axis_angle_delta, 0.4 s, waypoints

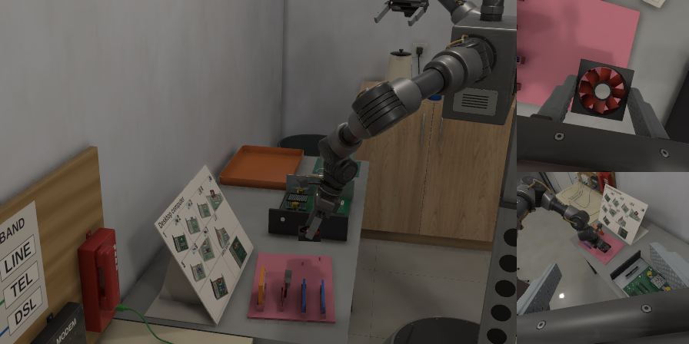R 331 26 668, 26 83 -50, 95 -30 -1, 110. L 415 474 120, 34 13 -93, 36 -93 1, 63. Base. Camera -127 1975 893, 40 -85 -35, -90 -43 1

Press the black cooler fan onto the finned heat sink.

right position: 0.0 0.0 0.0; rotation: 0.93 0.24 0.29 0.1
left position: 6.8 -13.6 1.6; rotation: 0.09 -0.18 -0.98 3.1; gripper: 5.3
base: 0.0 0.0 0.0
